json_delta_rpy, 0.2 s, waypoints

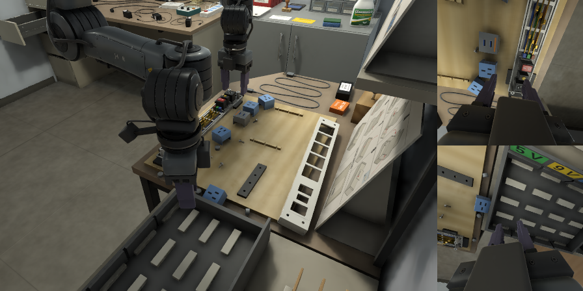R 349 -360 124, 0 0 -100, 50 -87 0, 31. L 197 106 90, 0 0 -100, -100 0 0, 56. Base. Camera 594 -638 531, -41 66 -63, 86 51 -3

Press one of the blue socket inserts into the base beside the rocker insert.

{"right": {"position": {"x": 0.4, "y": -0.3, "z": 0.1}}, "left": {"position": {"x": 42.0, "y": 0.0, "z": -3.0}, "rotation": {"roll": 0.3, "pitch": 0.0, "yaw": 0.1}}, "base": {"forward": -0.2, "left": 0.1, "turn_left": 0.0}}
